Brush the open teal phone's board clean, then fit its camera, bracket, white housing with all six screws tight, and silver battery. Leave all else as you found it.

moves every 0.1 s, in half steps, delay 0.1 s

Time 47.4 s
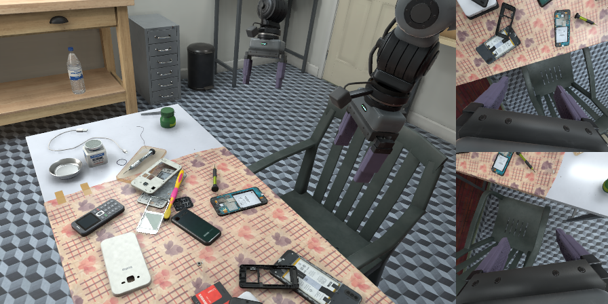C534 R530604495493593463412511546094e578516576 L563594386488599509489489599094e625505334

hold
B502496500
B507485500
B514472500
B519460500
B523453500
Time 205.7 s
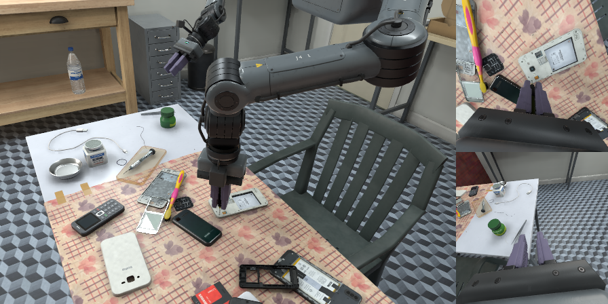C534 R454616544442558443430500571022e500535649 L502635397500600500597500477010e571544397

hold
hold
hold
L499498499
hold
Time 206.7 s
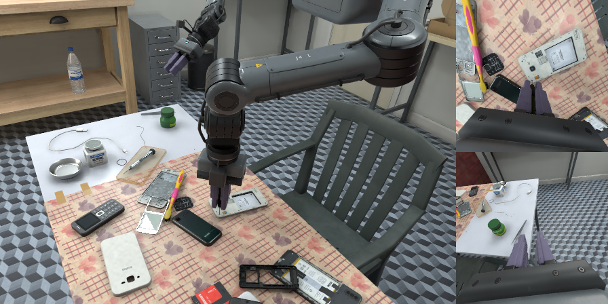C534 R454616544442558443430500571022e500535649 L502635396500600500597500477010e571544397

hold
L500498500
L500494500
L499492499
hold
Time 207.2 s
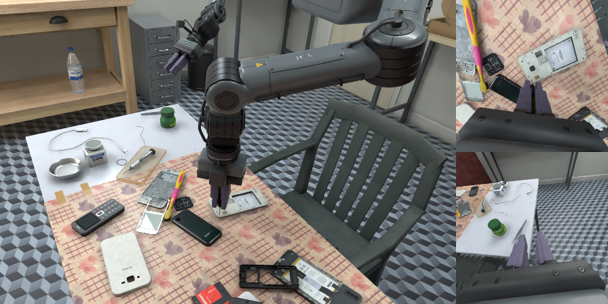C534 R454616544442558443430500571022e500535649 L502634396500600500597500477010e571544397

hold
L501502501
L501504501
L500504500
L500504500
hold
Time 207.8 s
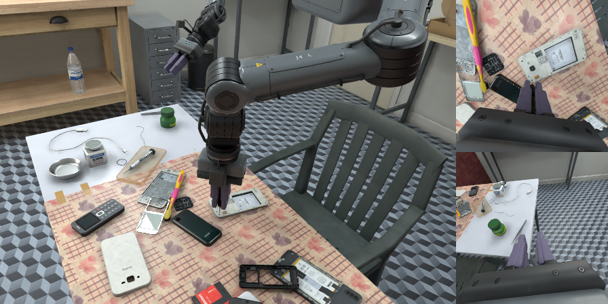C534 R454616544442558443430500571022e500535649 L502635396500600500597500477010e571544397

hold
hold
L500502500500548500500
L500504500500598500500
L500504500500614500500
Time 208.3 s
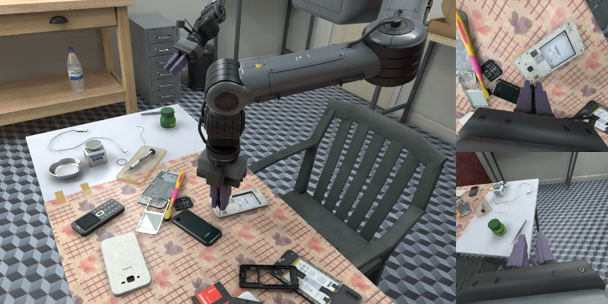C534 R454616544442558443430500571022e500535649 L502635397500600500583500444010e571543397

L501502501500616500500e494480497
L500500503500616500500
L500500500500616500500
L500500500500616500500
L500500500500616500500
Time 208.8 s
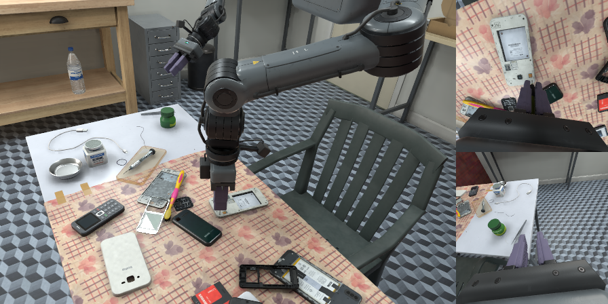C534 R454616544442558443430500571022e500535649 L502636397500600500486500401010e569539396

L501500501500616500500e494476497
L500500500500616500500
L500498500500616500500
L501500501500614500500
L501500501500616500500
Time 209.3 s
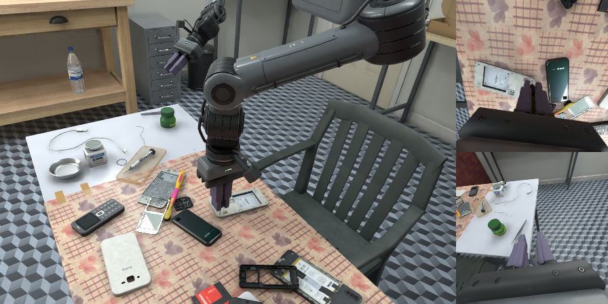C534 R454616544442558443430500571022e500535649 L502636397500600500409500459010e568534396

L500500500500616500500e490476501
L500500500501616501500
L500498500501616501500
L501500499500616500500
L501500499500616500500
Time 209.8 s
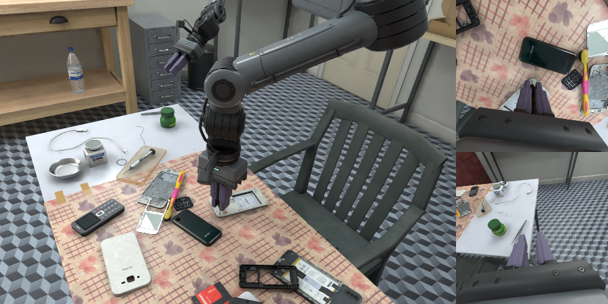C534 R454616544442558443430500571022e500535649 L503636397500600500430500572010e565528396

L500500500500616500500e487474504
L500500500500616500500
L499498499500616500500
L499498499501614501500
L500500500501616501500e496488501
